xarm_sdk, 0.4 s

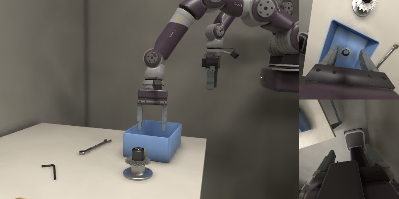R 344 67 207, 0 0 -100, 0 -100 0, 94. L 486 418 90, -5 19 -98, 96 29 0, 66. Camera 206 1208 308, 34 -93 -15, -94 -35 3
right.set_servo_cartesian([343.5, 67.3, 206.9, 179.9, 0.1, 0.0])
right.set_gripper_position(850)
left.set_servo_cartesian([485.6, 418.4, 89.8, 179.8, -11.4, 106.8])
left.set_gripper_position(598)

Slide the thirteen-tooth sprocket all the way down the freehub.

right.set_servo_cartesian([343.4, 67.4, 206.9, 179.9, 0.1, 0.0])
left.set_servo_cartesian([490.2, 384.4, 64.5, 180.2, -9.5, 108.7])
